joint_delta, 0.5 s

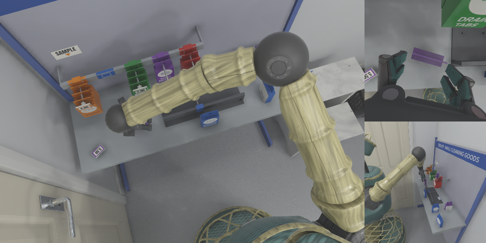R joints 129 -3 54 97 115 60 108, 684 196 93, 24 -11 -97, -43 -90 0, 90. Torso joints 505. Camera 257 143 1115, 33 -10 -94, -43 -90 -5

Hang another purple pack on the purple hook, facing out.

R490496491499491489505500
